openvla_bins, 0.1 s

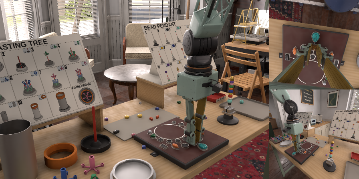R 212 168 1016, 2 94 34, -77 23 -60, 19. Base. Camera 559, -2 -94 -34

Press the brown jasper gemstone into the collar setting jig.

128 128 128 128 128 128 42 128 128 128
